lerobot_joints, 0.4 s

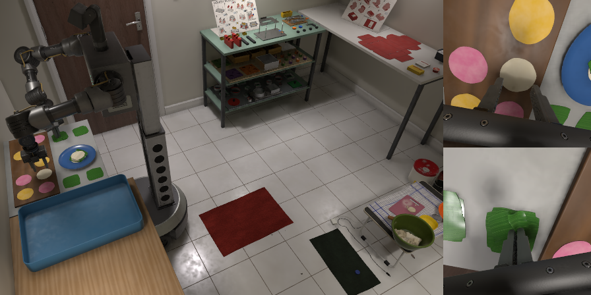R joints 80 25 -125 110 -55 -21 51, 397 -202 16, 0 0 -100, 87 50 0, 3. L joints 87 8 -121 90 -58 -3 83, 495 96 66, 0 0 -100, -100 -2 0, 47. Torso joints 844. Base. Camera 185 1646 1376, -31 -67 -67, -91 42 1
{"right_j1.pos": 80.0, "right_j2.pos": 25.4, "right_j3.pos": -124.9, "right_j4.pos": 110.3, "right_j5.pos": -55.0, "right_j6.pos": -21.3, "right_j7.pos": 51.1, "right_grip.pos": 3, "left_j1.pos": 87.2, "left_j2.pos": 8.3, "left_j3.pos": -121.4, "left_j4.pos": 90.0, "left_j5.pos": -58.1, "left_j6.pos": -2.5, "left_j7.pos": 83.1, "left_grip.pos": 43, "t1.pos": 844.2, "forward.pos": 0.0, "left.pos": 0.0, "turn_left.pos": 0.0}

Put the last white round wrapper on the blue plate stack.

{"right_j1.pos": 85.0, "right_j2.pos": 22.5, "right_j3.pos": -123.8, "right_j4.pos": 121.5, "right_j5.pos": -58.8, "right_j6.pos": -25.5, "right_j7.pos": 61.4, "right_grip.pos": 5, "left_j1.pos": 87.1, "left_j2.pos": 8.4, "left_j3.pos": -121.4, "left_j4.pos": 90.0, "left_j5.pos": -58.0, "left_j6.pos": -2.7, "left_j7.pos": 83.1, "left_grip.pos": 43, "t1.pos": 845.5, "forward.pos": -0.1, "left.pos": 0.0, "turn_left.pos": 0.0}
